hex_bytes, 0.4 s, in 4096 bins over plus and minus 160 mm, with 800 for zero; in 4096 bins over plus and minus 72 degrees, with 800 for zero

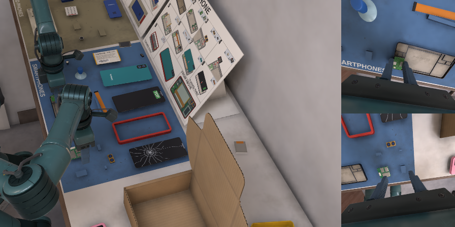R -161 1065 798, 0 100 -1, 41 -1 -91, 57. L -274 1131 1058, -1 100 -1, 37 0 -93, 25. Base. Camera 1151, 6 75 66, 100 -8 0

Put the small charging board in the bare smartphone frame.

8008008008008008007C27FD7F3804800800800A25800800800
